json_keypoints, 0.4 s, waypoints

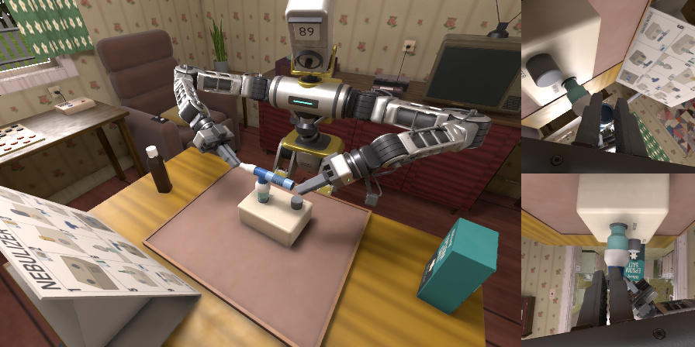R 494 -55 179, 23 84 -49, -96 11 -26, 5. L 516 161 182, 43 -75 -51, 70 -8 71, 15. Base. Camera 951 299 584, -68 -40 -62, -49 87 -3
{"right": {"points": [467.1, -156.5, 237.1, 506.3, -56.5, 182.1, 482.2, -53.8, 175.5]}, "left": {"points": [464.3, 250.7, 242.6, 528.0, 159.8, 193.9, 503.6, 162.4, 169.4]}, "base": [0.0, 0.0, 0.000]}

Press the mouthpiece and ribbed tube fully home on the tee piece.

{"right": {"points": [466.2, -151.5, 235.7, 508.0, -52.0, 181.4, 481.6, -48.7, 174.3]}, "left": {"points": [464.2, 244.9, 243.5, 527.1, 153.1, 195.4, 502.7, 155.8, 170.9]}, "base": [-0.6, 0.0, 0.000]}
